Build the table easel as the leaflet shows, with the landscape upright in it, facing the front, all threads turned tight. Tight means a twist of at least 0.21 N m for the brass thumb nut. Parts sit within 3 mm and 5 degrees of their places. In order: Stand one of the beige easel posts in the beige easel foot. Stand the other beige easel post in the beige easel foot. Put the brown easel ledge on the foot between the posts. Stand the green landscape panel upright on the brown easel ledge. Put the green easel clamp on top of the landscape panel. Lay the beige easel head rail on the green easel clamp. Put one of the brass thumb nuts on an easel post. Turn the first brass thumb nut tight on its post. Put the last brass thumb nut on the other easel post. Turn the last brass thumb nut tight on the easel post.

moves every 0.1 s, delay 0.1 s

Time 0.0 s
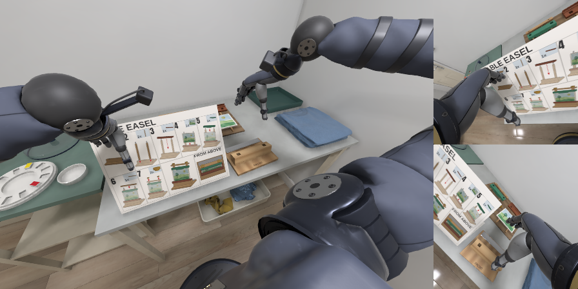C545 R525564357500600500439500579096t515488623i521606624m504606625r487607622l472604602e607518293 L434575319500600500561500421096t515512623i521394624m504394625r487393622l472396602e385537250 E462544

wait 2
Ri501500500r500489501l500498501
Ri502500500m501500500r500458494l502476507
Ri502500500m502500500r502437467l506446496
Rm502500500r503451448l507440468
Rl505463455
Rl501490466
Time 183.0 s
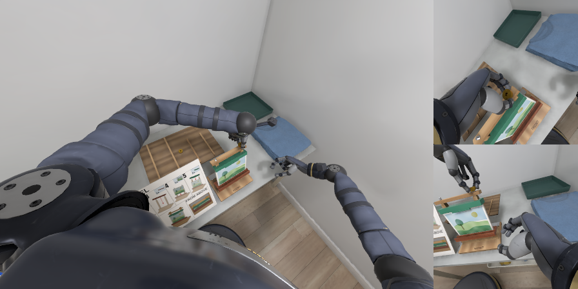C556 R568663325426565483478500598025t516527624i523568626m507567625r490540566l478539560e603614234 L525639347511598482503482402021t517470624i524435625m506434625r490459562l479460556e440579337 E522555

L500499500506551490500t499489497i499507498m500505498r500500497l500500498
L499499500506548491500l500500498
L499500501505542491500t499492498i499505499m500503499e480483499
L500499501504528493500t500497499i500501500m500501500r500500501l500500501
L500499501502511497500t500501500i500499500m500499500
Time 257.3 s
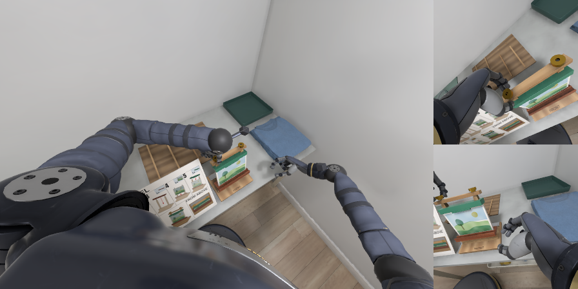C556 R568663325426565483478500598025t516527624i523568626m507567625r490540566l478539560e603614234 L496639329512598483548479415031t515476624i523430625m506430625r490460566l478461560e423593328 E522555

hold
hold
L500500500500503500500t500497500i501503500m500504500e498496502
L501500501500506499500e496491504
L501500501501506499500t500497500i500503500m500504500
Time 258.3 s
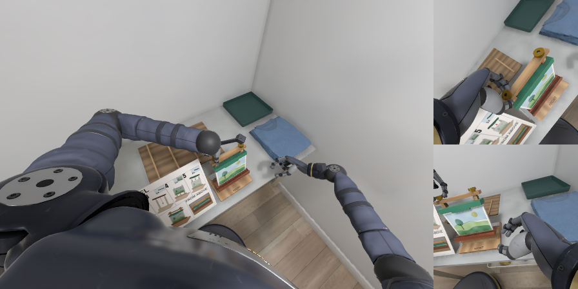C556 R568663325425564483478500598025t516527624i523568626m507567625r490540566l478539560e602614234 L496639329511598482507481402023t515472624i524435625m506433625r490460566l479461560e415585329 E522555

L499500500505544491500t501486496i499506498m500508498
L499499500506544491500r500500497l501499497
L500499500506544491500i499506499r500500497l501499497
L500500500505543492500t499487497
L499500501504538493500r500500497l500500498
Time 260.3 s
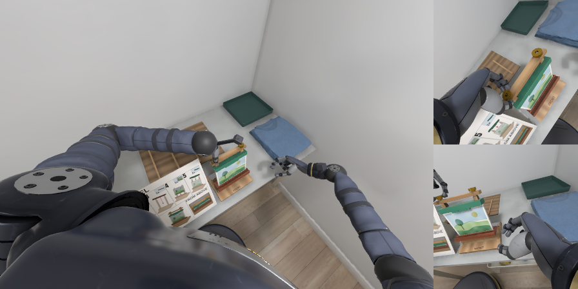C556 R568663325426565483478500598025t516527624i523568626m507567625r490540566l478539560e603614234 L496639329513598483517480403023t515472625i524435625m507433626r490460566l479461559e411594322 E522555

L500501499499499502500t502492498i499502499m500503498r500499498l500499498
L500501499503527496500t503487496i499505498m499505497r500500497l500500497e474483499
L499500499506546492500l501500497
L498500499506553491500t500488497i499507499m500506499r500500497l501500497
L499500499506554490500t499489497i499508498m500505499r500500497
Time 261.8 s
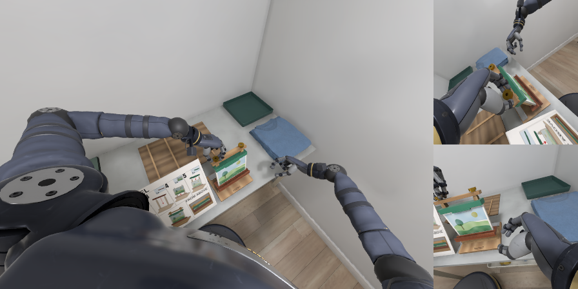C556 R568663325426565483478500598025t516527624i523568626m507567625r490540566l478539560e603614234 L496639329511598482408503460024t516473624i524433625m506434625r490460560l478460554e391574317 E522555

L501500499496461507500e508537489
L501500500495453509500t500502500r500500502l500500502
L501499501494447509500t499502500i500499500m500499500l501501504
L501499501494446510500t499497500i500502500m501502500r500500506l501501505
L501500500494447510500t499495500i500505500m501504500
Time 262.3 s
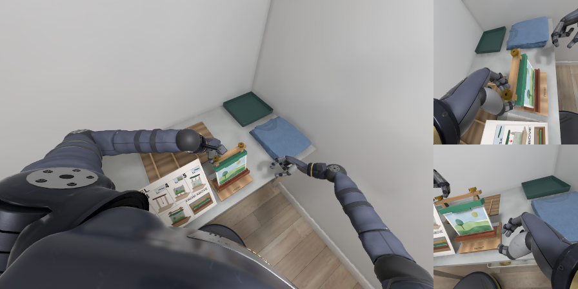C556 R568663325426565483478500598025t516527624i523568626m507567625r490540566l478539560e603614234 L496639329513597481467486407030t515476624i524431625m506431625r490460562l479461557e398592314 E522555

L501500500494448510500t500495500m500505500
L501499499496462508500t500499500i500501500m500501500
L501499499498482505500t501495499i500501500m500502499r500499499l500499499
L500500500501511500500t502489497i499504499m500505498r500500497l500500498
L499500500504536494500t502488497m499506498l501500497e462476500
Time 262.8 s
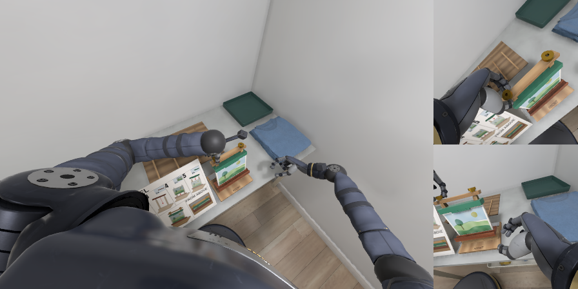C556 R567663325425564483478500598025t516527624i523568626m507567625r490540566l478539560e602614234 L496639329512598482529479407022t515471624i524435625m507433625r490460565l479461559e419607316 E522555

L498500500506549491500t501492498r500500497l501500497
L498500499507553490500t499491497i500504498r500500497
L499500498506553490500t498490497i500505498r500500497l500500498
L500500499506552490500t498489497m501506498r500500497l500500498
L500499500505546491500i499506499m501507498l500500498e476465499
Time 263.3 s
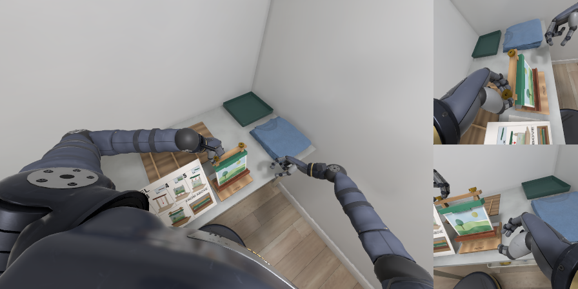C556 R568663325426565483478500598025t516527624i523568626m507567625r490540566l478539560e603614234 L496639329511598482442491419019t517469624i524436625m505434625r490460560l479461555e397591314 E522555

L499499500505539492500t498489497i499505499r500499497l500499498
L500500501504535492500
L500499501503527493500t499495499i500502500m500503499r500500499
L500499501502516496500t501500500i500499500m500499500r500501502l500501501
L500500500500499500500t500501500i500498500m500498500
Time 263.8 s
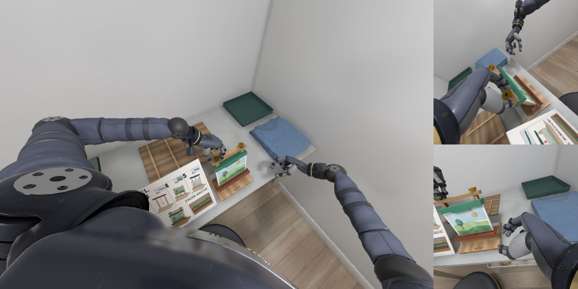C556 R568663325426565483478500598025t516527624i523568626m507567625r490540566l478539560e603614234 L496639329512598482405506469020t516470624i524436625m506434625r491460558l479460552e390579314 E522555

L500500499497480504500t500503500i500497500m500497500r500500501
L500500499496468506500i500497500m500497500
L501500499495462507500
L501499500495456508500t500502500r500500501l500500501
L501499501495452509500t499502500i500499500r500500502l500500503
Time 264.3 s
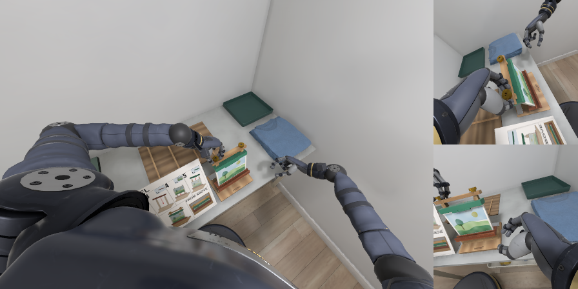C556 R568663325426565483478500598025t516527624i523568626m507567625r490540566l478539560e603614234 L496639329511598481429495429027t517473624i524432625m507430625r491460559l479461554e392583313 E522555

L501500501495449509500t499502500i500499500r500501503l500500503
L501500500494448510500t499502500i500498500l500500503
L501500499494447511500r500500502l500500503
L501499499495456509500r500500502e551527507
L501500499497474506500
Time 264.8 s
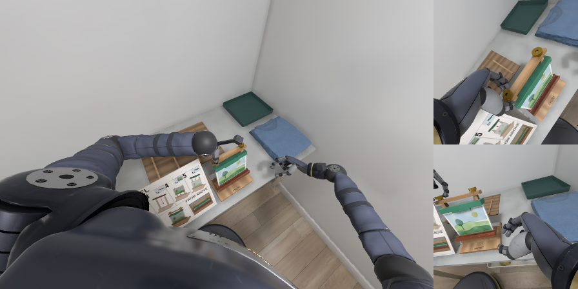C556 R568663325426565483478500598025t516527624i523568626m507567625r490540566l478539560e603614234 L496639329513598482517480404031t516476624i524430625m507430625r491461563l478461558e412602316 E522555

L500500500499489504500r499500502l501500501
L499500499499497502500
Lr500499501
L500500500500500500500r500499501
hold
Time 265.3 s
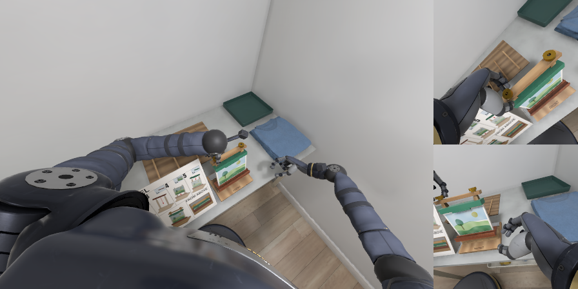C556 R568663325426565483478500598025t516527624i523568626m507567625r490540566l478539560e603614234 L496639329512598482533479408031t516476624i524430625m507430625r490461565l479461560e421606317 E522555

hold
hold
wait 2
L499500500500503500500t499496500i500504500m500505500
L499500500500506499500
L500500500501506499500t500496500i500504500m500505500
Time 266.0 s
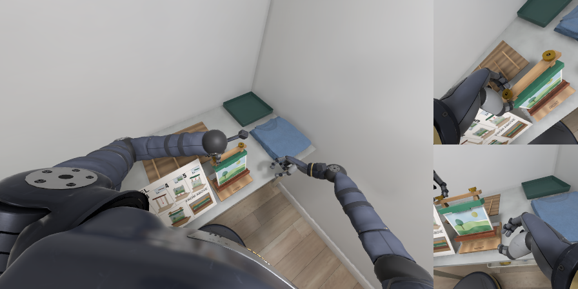C556 R568663325426565483478500598025t516527624i523568626m507567625r490540566l478539560e603614234 L496639329512598482532479408030t515475624i524431625m507431625r490460566l479461560e420605317 E522555

L500500499501508498500t500496500i500504500m500500499
L500500499503523495500t500498500i499500500m500502499
L499500500505540493500t501494498i499502499m500504498r500500498l500500498
L499499500506548491500t501492497i499503499m500506498r500500497l501500497e450466493
L498499499506550490500t500491497r500500497
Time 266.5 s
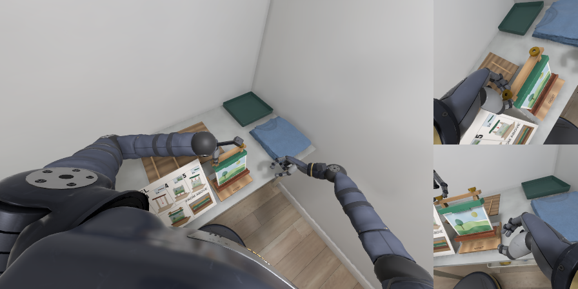C556 R568663325425564483478500598025t516527624i523568626m507567625r490540566l478539560e602614234 L496639329511598482496483402022t516471624i523435625m507434625r490460565l479461559e409600316 E522555

L499499500506549490500t499490497i500504499m499506498r500500497l501500497
L499499500505548491500m499507498r500500497
L500499500505543492500t498489498i500505499r500500497l500500498e482468501
L500499501504537492500m500507498r500500497l500500498
L499499502504533493500t499492498i499503499m500505498
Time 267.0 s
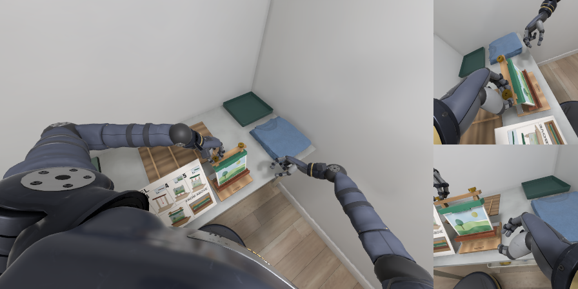C556 R568663325426565483478500598025t516527624i523568626m507567625r490540566l478539560e603614234 L496639328510598482419498441020t516470624i524436625m506435625r490460560l479461555e391582314 E522555

L499499502503523494500t500497499i500501500m500502500r500500501l501500500
Lt501501499i500499500m500499500l500500501
L500499499499491502500t500502499i500497500m500498500e500509495
L501500499497474505500i500497500m500497500l500500501e500523488
L501500499495465506500t500501500e504531486
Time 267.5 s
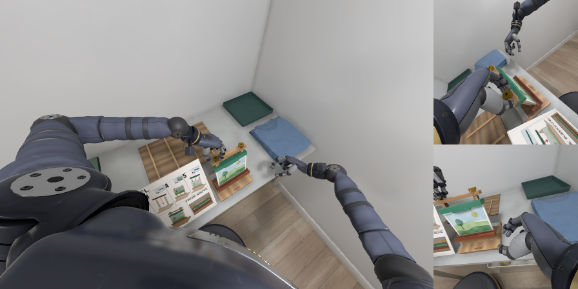C556 R568663325426565483478500598025t516527624i523568626m507567625r490540566l478539560e603614234 L496639329511598482406504465023t517472624i524435625m506433625r491461560l479461555e390579314 E522555

L500500500495458507500t500501500m500498500r500500501l501500501
L500500500495453509500t499502501i500498500r500500502l500500502
L501500501495450509500l500500502
L502499501494449510500t499498501i500503500m501504500r499499505l500500504
L501500500494448510500t499496500m501505500
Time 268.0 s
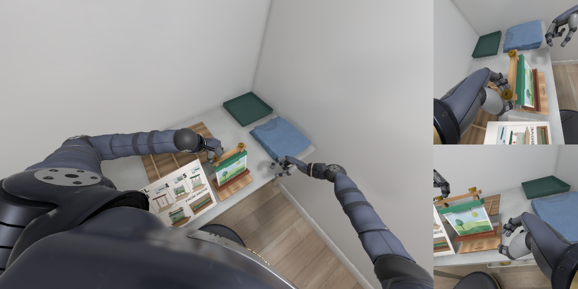C556 R568663325426565483478500598025t516527624i523568626m507567625r490540566l478539560e603614234 L496639329512598482459489410028t516474624i524431625m506431625r491461562l479461557e399596311 E522555

L501499500495451510500t500496500m500505500
L501500499496467508500t500499499i500499500m500501499
Lt501493498i499502499m500502498r500500498l500500499
L499500500502515498500t502488497i499504499m500505498r500500497l501500497e484489503
L499500500505539493500t502487497i499505499m499506498
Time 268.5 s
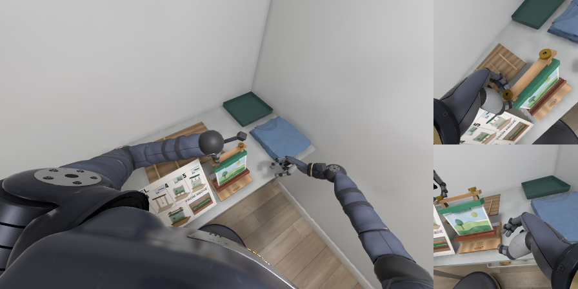C556 R568663325426564483478500598025t516527624i523568626m507567625r490540566l478539560e602614234 L496639329512598482526480406023t514472624i524434625m507434625r490460566l479461560e419611312 E522555

L498500499506550491500i500506499r500500497l501499497
L499500499506552490500i500507498m500506498r500500497
L500500499506552490500t500489497l500500498
L500500499506551491500r500500497l500500498
L500499499505545491500e479464503
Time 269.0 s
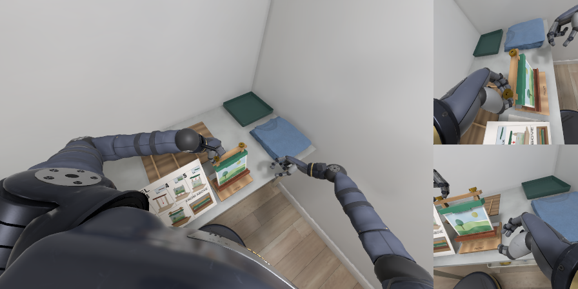C556 R568663325426565483478500598025t516527624i523568626m507567625r490540566l478539560e603614234 L496639329511598482444491418020t516470624i524434625m506436625r490460561l479460555e396594310 E522555

L499499500504539492500r500499497l500499498
L499500501504533493500t500492498i499505499m500504499
L500499501503522494500t500498500i500501500m500501500r500500501l500500501
L500499500501508497500t500501500i500499500m500499500
L500500499498488502500t500502500i500498500m500498500e500510494
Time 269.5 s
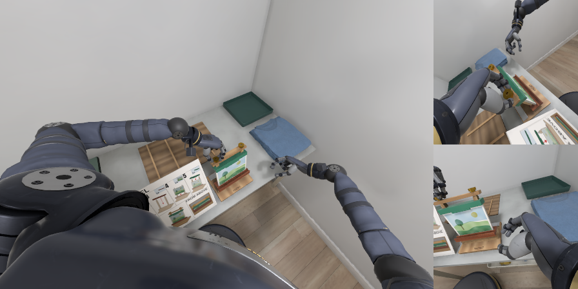C556 R568663325426565483478500598025t516527624i523568626m507567625r490540566l478539560e603614234 L496639329511598483405506469021t516470624i524434625m507435625r490459558l478460553e390582312 E522555

L501500499496471506500t500503500i500497500m500497500e502527486
L501500499495461507500e509537484
L501499500495453508500i500500499
L501499500495449509500t500501500i500501500m500499500r500500501
L501499501494448510500
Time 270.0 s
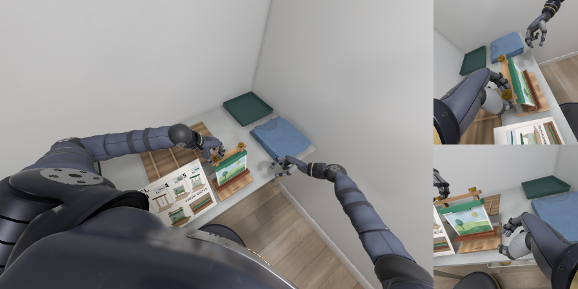C556 R568663325426565483478500598025t516527624i523568626m507567625r490540566l478539560e603614234 L496639328512598481433494426028t516474624i524431625m507431625r490460560l478460554e394595307 E522555

L501500501494448510500t499496500i500502501r500500506l501501505e550535507
L501499501495448510500i500503500
L501499500496456509500i500504500e551523507
L501499499497473506500i499501500m500503500e530507511
L499499500500498501500t500493498i499503499m500505499r500500498l500500499e501491511
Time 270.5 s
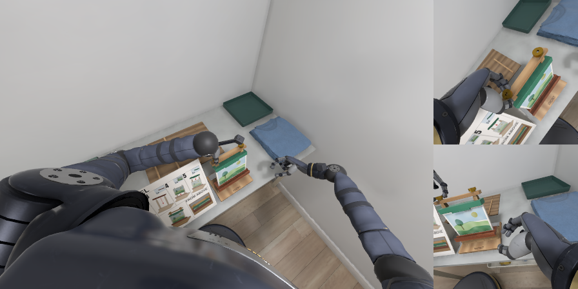C556 R568663325426565483478500598025t516527624i523568626m507567625r490540566l478539560e603614234 L496639329513598482519480404023t515471624i524434625m507431625r490460566l479461559e418612309 E522555

L498500500503526496500t501489497i499505499m499507498r500500497l501500497e469479505
L498500500505544492500t501491497i500504499m500505498r500500497
L498500499506550491500t500491497r500500497l501500497
L499499499506551490500t499490497i499504499m500505498r500500497
L500499500506552490500t498489497i499505499m500506498r500500497l500500498
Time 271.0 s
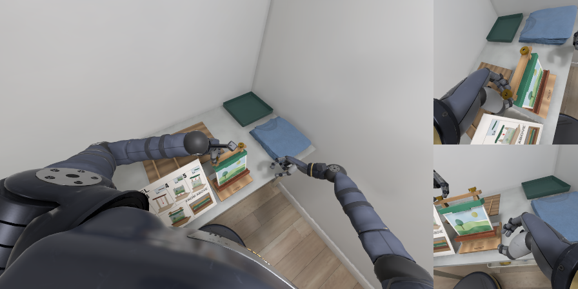C556 R568663325426565483478500598025t516527624i523568626m507567625r490540566l478539560e603614234 L496639329511598482473485405020t517469624i524435625m506433625r490460562l479461556e404601311 E522555

L500499500506549490500r500500497l500500498e470461500
L500499501505543491500m500507498l500499498
L499499501504538492500r500500498l500500498
L500499501504529493500t499495498i500502499m500503499r500500499l501500500
L501499502503517495500t500500499i500499500m500499500r500500501l500501501
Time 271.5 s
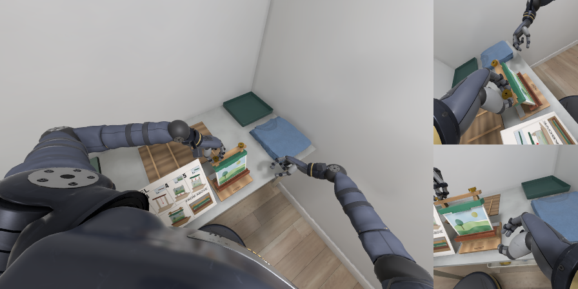C556 R568663325426565483478500598025t516527624i523568626m507567625r490540566l478539560e603614234 L495639328510598482409502458019t516469624i524436625m506433625r490460558l479460553e390584311 E522555

L501499501500499499500t500501500i500498500m500498500
L500500499497479504500t500502500i500497500m500497500l500500501
L500500498495467506500t500502500i500497500m500497500
L501499499495459507500
L501499500495454508500
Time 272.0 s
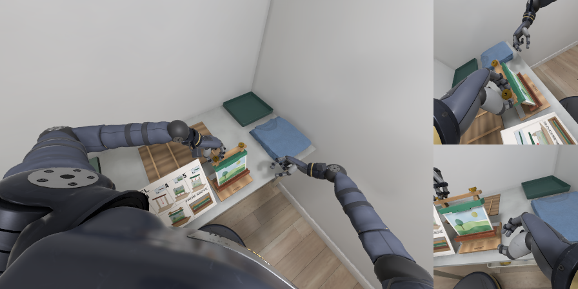C556 R568663325426565483478500598025t516527624i523568626m507567625r490540566l478539560e603614234 L496639328511598482416500446025t516472624i524433625m506430625r490460559l479461554e390586311 E522555

L501500501495451509500t500502500i500499500m500502500
L501500501494449510500t499503500i500498500m500501500r500500502l500500502
L501500500494449510500t499503501l500500503
L501500500494449510500r500500502l500500503
L501500499495462508500r500500502l500500503e546523505
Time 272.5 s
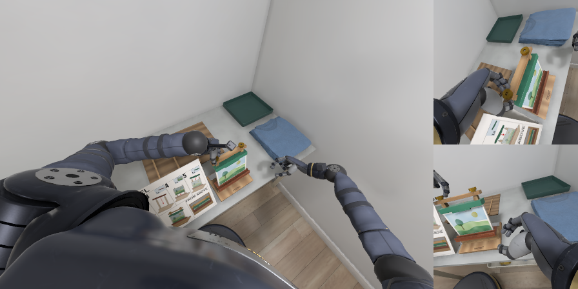C556 R568663325426565483478500598025t516527624i523568626m507567625r490540566l478539560e603614234 L496639329513598482491483402030t516475624i524430625m506430625r491460561l479461556e407604311 E522555

L501499499497480505500r500500502
L500500500499492503500r500500502
Lr500500502l501500501
L499500499
Lr500500502
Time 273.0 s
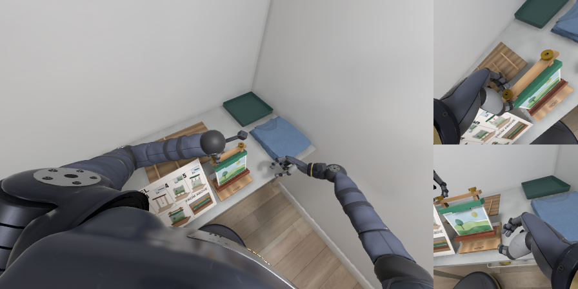C556 R568663325426565483478500598025t516527624i523568626m507567625r490540566l478539560e603614234 L496639329512598482530480407031t516476625i524430625m506430625r491460564l479461559e420611312 E522555

Lt499501500
hold
hold
hold
Le499496503
Le496486512
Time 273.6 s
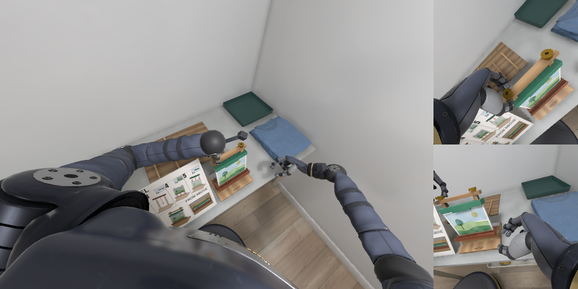C556 R568663325426565483478500598025t516527624i523568626m507567625r490540566l478539560e603614234 L496639329512598482530480407032t515477625i524430625m506430625r491460566l479461559e420611312 E522555

Le495477520
Le495473523
Le496471522
Le498471520
Le499471519
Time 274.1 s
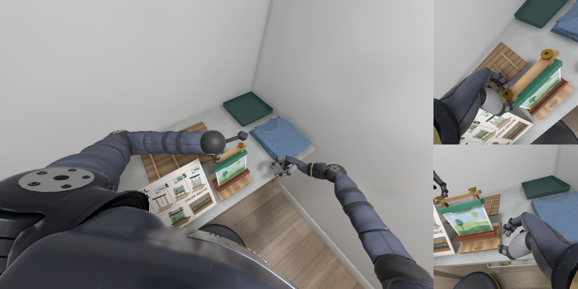C556 R568663325426565483478500598025t516527624i523568626m507567625r490540566l478539560e603614234 L496639329512598483530480407032t515477625i524430625m506430625r491460566l479461559e418599322 E522555

Le501470518
Le502470517
Le504469516
Le504474512
hold
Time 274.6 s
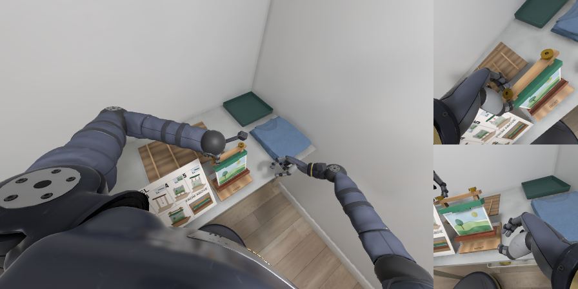C556 R568663325426565483478500598025t516527624i523568626m507567625r490540566l478539560e603614234 L496639329512598483530480407032t515477625i524430625m506430625r491460566l479461559e419583331 E522555

hold
L500500500
hold
L500500500
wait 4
L499500501500503500500t500494500i500504500m500505500
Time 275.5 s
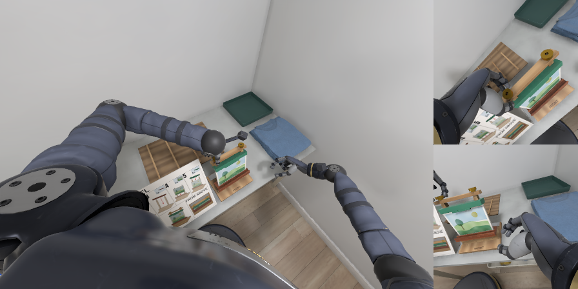C556 R568663325426565483478500598025t516527624i523568626m507567625r490540566l478539560e603614234 L496639329512598482529480407032t515477625i524430625m506430625r491460566l479461559e420580333 E522555

L499500501501506499500
L500500501501506499500t500494500i500504500m500505500
L500500500501508498500t500499500i500499500m500501500
L500500500502521496500t501495499i499501500m500502499r499499499
L499500500504537493500t501489497i499504499m500504498r500500497l500500498e465483489
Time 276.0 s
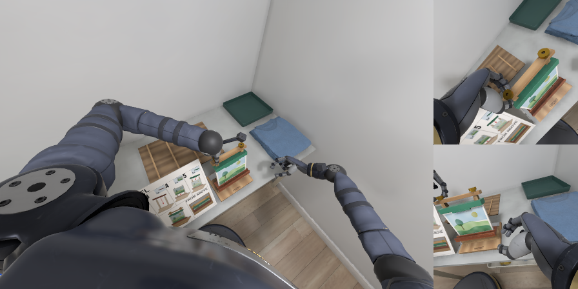C556 R568663325426565483478500598025t516527624i523568626m507567625r490540566l478539560e603614234 L496639329512598482520480404023t515472625i524434625m506434625r491460566l479461559e417579332 E522555

L499500500506545492500t501486496i499506499m500506498r500500497
L499499500506546491500m500506498r500500497l501500497
L499499500505546491500t499487496i499506498m500508497r500500497
L499500501505545491500r500500497l501499497e473478485
L499500500505540492500r500500497
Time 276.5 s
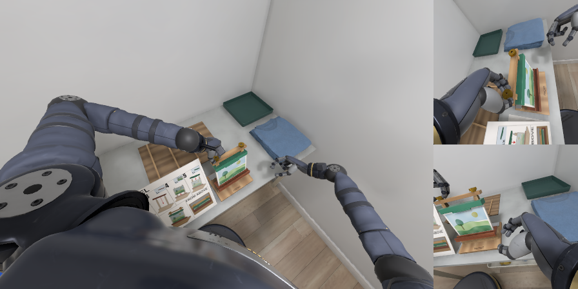C556 R568663325426565483478500598025t516527624i523568626m507567625r490540566l478539560e603614234 L496639329511598482445491417020t516469624i523435625m506434625r490460562l479461556e398570324 E522555

L500499500504535493500r500500497l500500498
L500499501503530493500t499491497i500504499m500505498l500500499e501479504
L500499502503520495500t500497500i500501500m500502500r500500501l500500501
Lt500501500i500499500m500499500
L500499499498491502500t500502500i500497500m500498500e497510496
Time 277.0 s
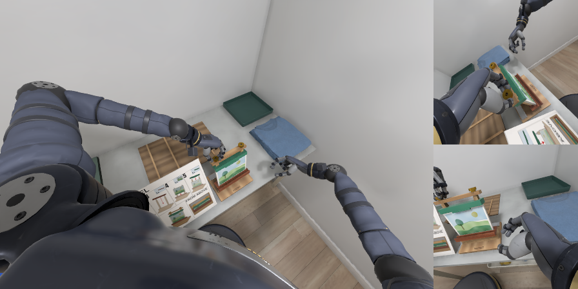C556 R568663325426565483478500598025t516527624i523568626m507567625r490540566l478539560e603614234 L495639329511598482407504463021t516470624i523435625m506434625r491460559l479460554e395560324 E522555

L500500499496476504500t500503500i500496500m500496500e494524491
L500500500496469505500i500497500e496529491
L500500500496462507500t500502500i499500500e505535495
L501500500495453509500t499502500i500500501r500500502l500500502
L501500501494447510500t499502500l500500503
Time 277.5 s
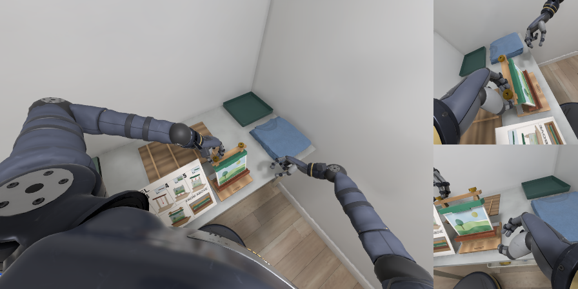C556 R568663325426565483478500598025t516527624i523568626m507567625r490540566l478539560e603614234 L496639329512598481431494428028t516474624i523431625m506430625r491460560l479460555e394571321 E522555

L502499501494445510500t499499500i501500500m500501500r499500505l500501504
L502500500494445511500t499495500i500506500m500505500
L501500499494446511500
L500500499495458509500i500504500m500505500e544517510
L500500499497477506500t501496499i500501499m500500499
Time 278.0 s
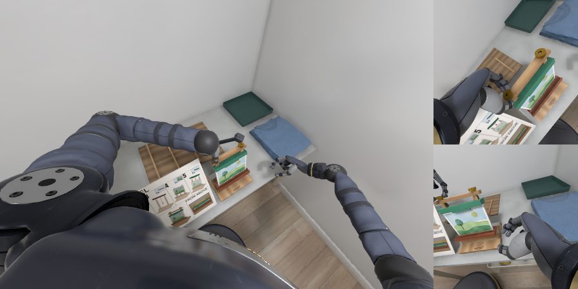C556 R568663325426565483478500598025t516527624i523568626m507567625r490540566l478539560e603614234 L496639329513598482525479405023t514472625i523435626m506434625r490460566l479461559e416588328 E522555

L500500500500505501500t502490497i499503498m500503498r500499498l500499498e500488506
L500500499504534495500t503486495i499505498m500505497r500500497l501500497
L499500499506550491500t501489497i499504499l501499497
L498499499506555490500t500489497i500505499r500500497l501499497
L498499500507555490500r500500497
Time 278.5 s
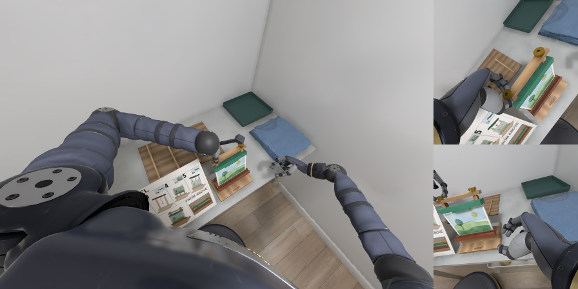C556 R568663325425564483478500598025t516527624i523568626m507567625r490540566l478539560e603614234 L496639329512598482503482402020t516470624i523435625m506434624r490460563l479461557e411583328 E522555

L499500500507554490500t499488497i499506498m499506498l500500498
L500500500506549490500r500499497l500500498
L500499500504541492500e481478492
L499499501504535493500r500499497l500499498
L500499501504531493500t500491498i500504499m500504499r500500499
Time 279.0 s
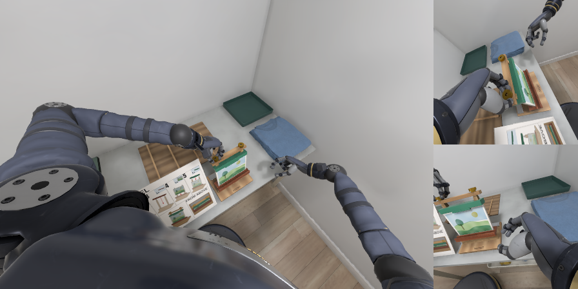C556 R568663325426565483478500598025t516527624i523568626m507567625r490540566l478539560e603614234 L496639329510598482422497437020t515470624i523436625m506435624r490460559l479460553e393571320 E522555

L500499501503521495500t500498500i500501500m500501500r500500501l500500501
Lt500501500i500499500m500499500
L500500500499491501500t500502500i500498500m500498500r500500501
L500500499497476504500t500503500i500497500m500497500e499519493
L500500499496469505500e500528491
